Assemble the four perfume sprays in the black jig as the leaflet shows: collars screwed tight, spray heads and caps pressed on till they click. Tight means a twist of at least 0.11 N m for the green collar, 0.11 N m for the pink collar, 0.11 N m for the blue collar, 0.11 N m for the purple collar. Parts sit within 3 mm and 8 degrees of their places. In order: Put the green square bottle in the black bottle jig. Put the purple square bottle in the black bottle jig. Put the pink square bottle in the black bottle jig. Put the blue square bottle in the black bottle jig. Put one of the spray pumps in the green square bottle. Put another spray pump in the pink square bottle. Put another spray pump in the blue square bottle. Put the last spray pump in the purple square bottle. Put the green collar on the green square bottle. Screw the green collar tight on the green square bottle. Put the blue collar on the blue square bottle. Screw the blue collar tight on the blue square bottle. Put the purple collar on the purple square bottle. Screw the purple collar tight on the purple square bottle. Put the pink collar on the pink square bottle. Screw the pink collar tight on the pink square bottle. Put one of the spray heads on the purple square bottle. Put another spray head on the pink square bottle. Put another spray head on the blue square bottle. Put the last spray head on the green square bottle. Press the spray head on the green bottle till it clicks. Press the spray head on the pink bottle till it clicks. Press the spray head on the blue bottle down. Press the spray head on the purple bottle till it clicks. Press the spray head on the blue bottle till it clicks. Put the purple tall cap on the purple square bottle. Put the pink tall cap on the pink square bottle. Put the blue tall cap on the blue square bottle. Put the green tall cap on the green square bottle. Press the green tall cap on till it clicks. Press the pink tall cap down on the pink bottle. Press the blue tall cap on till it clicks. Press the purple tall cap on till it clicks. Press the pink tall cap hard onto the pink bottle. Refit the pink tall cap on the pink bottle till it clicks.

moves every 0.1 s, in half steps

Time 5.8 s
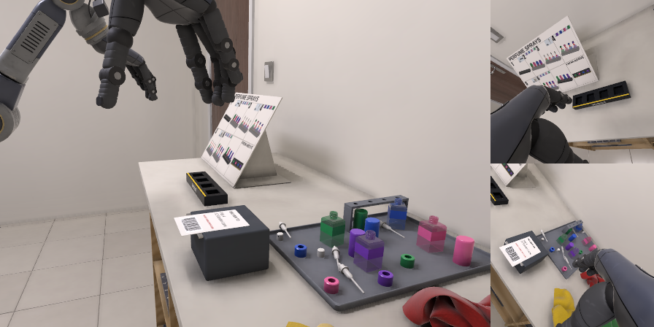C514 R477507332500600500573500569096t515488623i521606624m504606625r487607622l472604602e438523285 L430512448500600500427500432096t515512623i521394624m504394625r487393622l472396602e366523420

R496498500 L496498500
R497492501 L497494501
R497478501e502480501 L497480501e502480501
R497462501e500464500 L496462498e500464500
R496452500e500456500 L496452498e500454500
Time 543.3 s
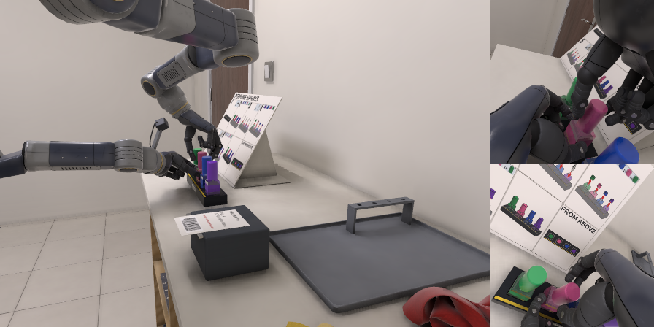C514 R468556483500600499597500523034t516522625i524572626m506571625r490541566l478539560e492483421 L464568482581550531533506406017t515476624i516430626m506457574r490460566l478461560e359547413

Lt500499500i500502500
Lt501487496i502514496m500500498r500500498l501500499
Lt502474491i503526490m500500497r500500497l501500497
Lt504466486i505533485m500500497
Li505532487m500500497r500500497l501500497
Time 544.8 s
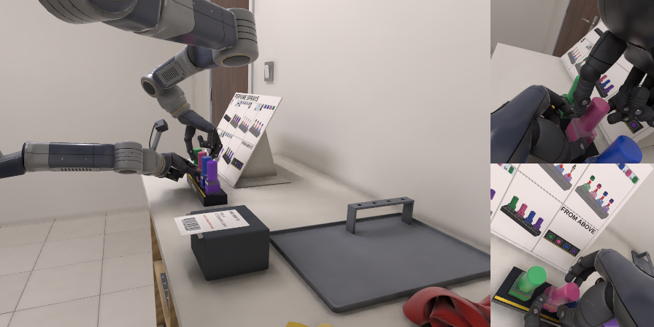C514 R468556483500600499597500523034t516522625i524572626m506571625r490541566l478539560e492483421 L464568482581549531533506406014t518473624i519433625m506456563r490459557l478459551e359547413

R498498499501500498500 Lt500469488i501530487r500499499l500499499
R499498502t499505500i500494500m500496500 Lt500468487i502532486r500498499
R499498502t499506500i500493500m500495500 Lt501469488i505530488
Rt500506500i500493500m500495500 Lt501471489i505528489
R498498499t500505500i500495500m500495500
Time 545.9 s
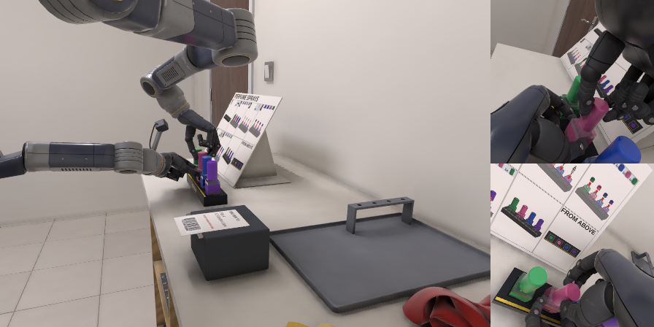C514 R468556483500600500597500523018t514530624i524564626m506563624r490540563l479539557e492483421 L464568482581549532533506406014t517473624i517433625m506455563r490457556l478458551e359547413

Rt503523491m500491496
R499496497t503522493i498487496m499492497r500500497l500500498
R498492499t503520493i497489496l500500498
R500488500t503519494m500493497r500501497l500500498
R500486500t503520493i497488496m500492497l500501498
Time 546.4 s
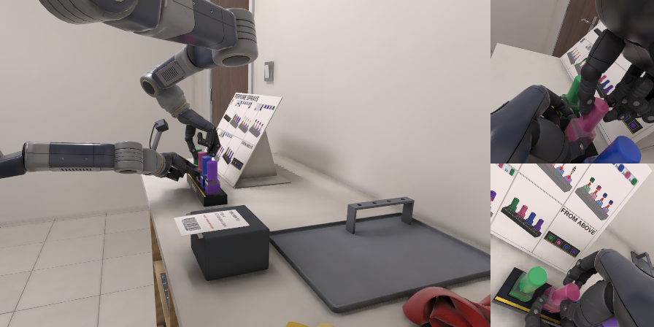C514 R468555483500600500597500523018t515530624i524564625m506564624r490540558l479540553e492483421 L464568482581549531533506406014t517473624i517433625m506455563r490457556l478458551e359547413

R499486497t502518494i498489496m500493497r500501498
R499492497t502517495i498489497m500494498r500501499l500501499
Rl500501499
Rt502518494i498488496m500493497r499501499
hold
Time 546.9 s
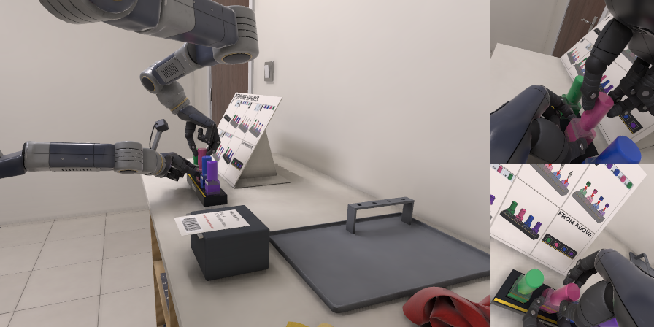C514 R468553483500600500597500523019t515530624i524564626m506564624r490542556l478541551e492482421 L464568482581549532533506406014t517473624i517433625m506455563r490457556l478458551e359547413

hold
hold
Rt502519493r500501500
R497500501
hold
Rt502520493
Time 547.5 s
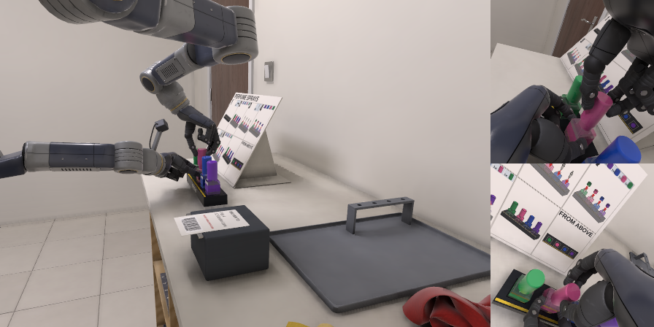C514 R467553483500600500597500523018t515530624i524564625m506563624r490543556l478541551e492482421 L464568482581549532533506406014t517473624i517433625m506455563r490457556l478458551e359547413

hold
Rt502521493i498487496m500492497
Rt502519494i498488496
R499492497t502518495m500493498
R499484497t502516495i499489497m500494498
R500476500t501515496i499490497m500495498
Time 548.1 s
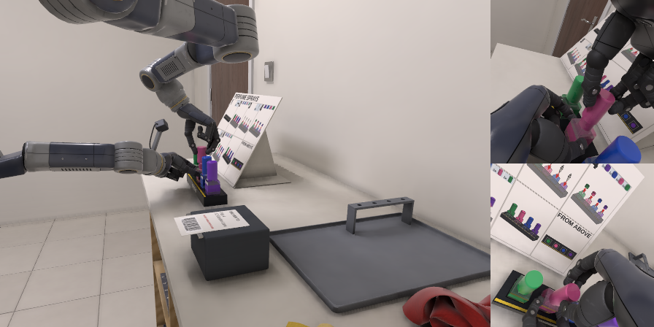C514 R467551483500600500597500523019t515530624i524564625m506563624r490543556l478541551e492481421 L464568482581549531533506406014t517473624i517433625m506455563r490457556l478458551e359547413

R500472500t501514496i499491497
R498474499t501513496m500496498
R498478499t501512497i498492498e503486499
R501484498i498493498e503488499
R501490498t502513497i498492498e499492502
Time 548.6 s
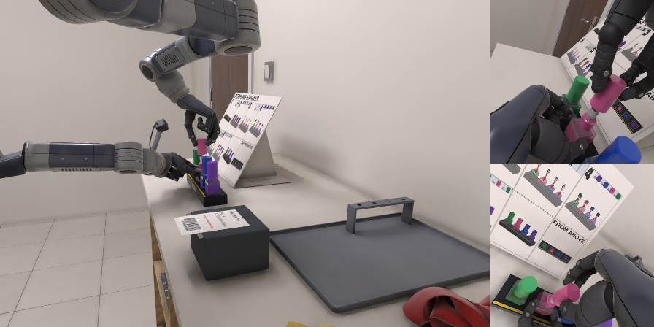C514 R468545483500600500597500523019t515529624i524564625m506564624r490543556l478541551e493478421 L464568482581549532533506406014t517473624i517433625m506455563r490457556l478458551e359547413

Rt502513496
hold
hold
R498506499502500501500
R498512499504500502500
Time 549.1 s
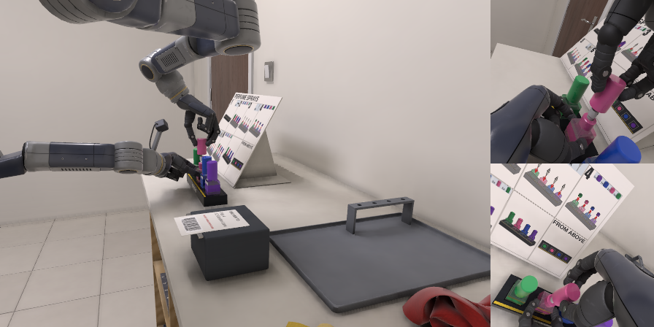C514 R467546483500600501597500523019t515530624i524564626m506564624r490543556l478541551e493478421 L464568482581549531533506406014t517473624i517433625m506455563r490457556l478458551e359547413

R498516499t501514496i499490497m500495498
R498518499
R498520499
R498522499i498491497
R498520499
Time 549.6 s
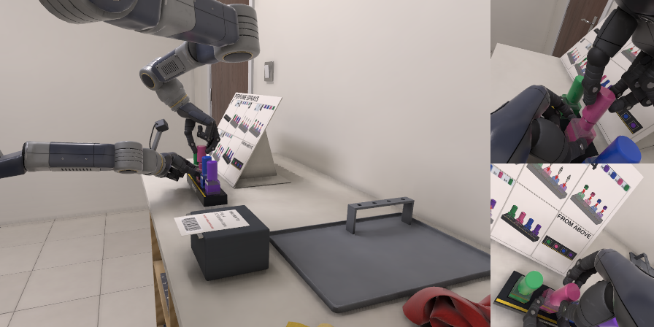C514 R467552483500600501597500523019t515530624i524564625m506564624r490543556l478541551e493481421 L464568482581549532533506406014t517473624i517433625m506455563r490457556l478458551e359547413

R501518498
R501516498
R498514499
R498510499
R498508499
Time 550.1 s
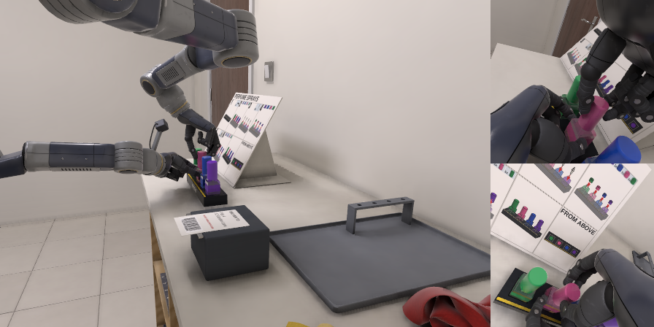C514 R467555483500600501597500523019t515530624i524564625m506564624r490543556l478541551e492484421 L464568482581549532533506406014t517473624i517433625m506455563r490457556l478458551e359547413

hold
hold
Rt502516495i498490497m500494498
Rt502515496
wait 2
Rt503523492i498486496m499491497
Rt504528489i497484494m499488495
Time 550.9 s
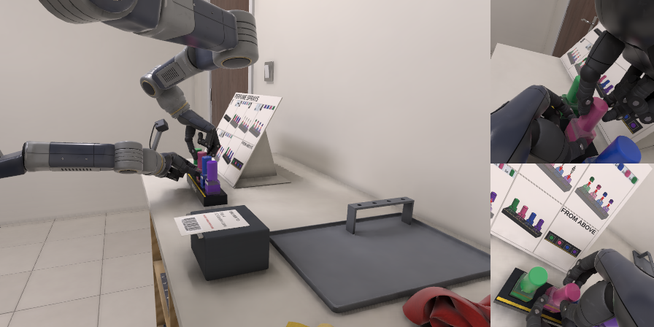C514 R467556483500600501597500523018t515530624i524563626m506563624r490543556l478541551e492484421 L464568482581549532533506406014t517473624i517433625m506455563r490457556l478458551e359547413

R498502499t504529488i497482494m500487495
R498506499m500487495e495498504
R498508499
R498512499t505533486i496480492m499485494
R498516499500500500500t505536483i496478491m500483492
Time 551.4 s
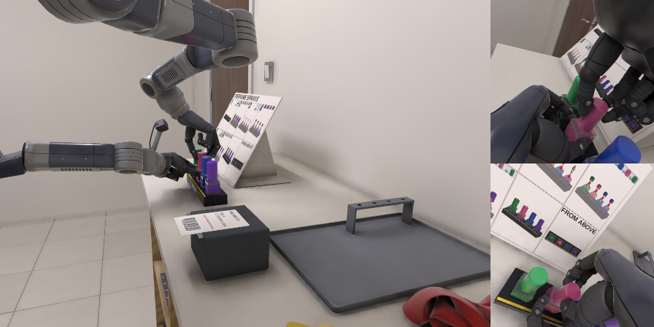C514 R467556483500600502597499523017t515531624i524563625m505563624r490543556l478541551e492484421 L464568482581549532533506406014t517473624i517433625m506455563r490457556l478458551e359547413

R498520499t506540480i495476490m500481491
R498522499i495477490
R497524501t506541479i496477491
hold
R496524498
hold
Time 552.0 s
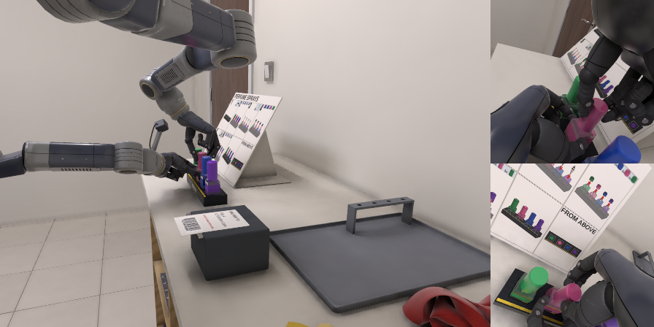C514 R468556483501600502597499523017t514530624i523563625m506563624r490543556l478541551e491484421 L464568482581549532533506406014t517473624i517433625m506455563r490457556l478458551e359546413

hold
R498518499
R498510499
R498506499
R498502499
R498498499
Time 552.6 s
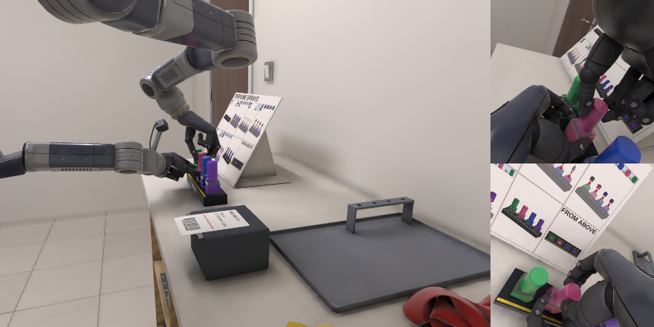C514 R467556483500600502597499523017t514531624i523563626m507564624r490543556l478541551e492484421 L464568482581549532533506406014t517473624i517433625m506455563r490457556l478458551e359547413

R498496499
R498496499
R498494499t505534484i498480492m499484493r500500499
Rt505533485
Rt506537482i497478491m499482491
Rt506540479i495477490m498480490
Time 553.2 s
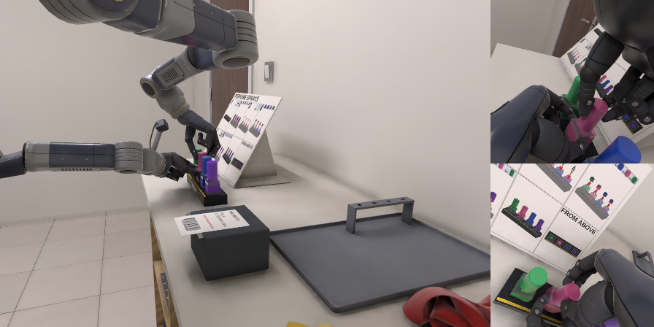C514 R467556483500600501597500523017t514531624i525563626m507564625r490543556l478541551e492484421 L464568482581549532533506406014t518473624i517433625m506455563r490457556l478458551e359547413

Ri495477490
hold
Rm503482491
hold
R498498499
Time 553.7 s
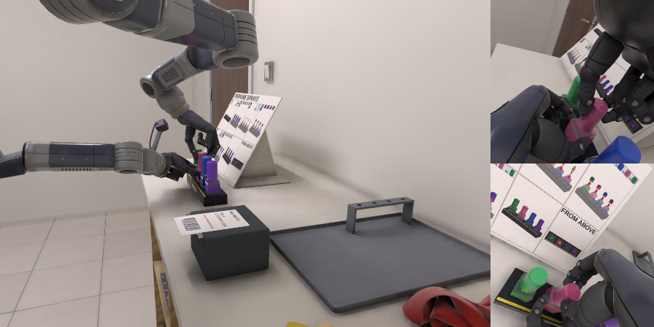C514 R467556483500600501597500523017t514531624i524563626m505562624r490543556l478541551e492484421 L464568482581549531533506406014t517473624i517433625m506455563r490457556l478458551e359547413

R498502499t504532486i497482493m500486493
Rt501512497i499494498m499495498 L499504497
Rt500499500i500501500m499500500 L499502497499500502500t499478493i502523492
Rt500498500i499502500m499502500 L498500499t499492498i500508498
Rt500497500i499503500m499503500 L496498498t500501500i500499500
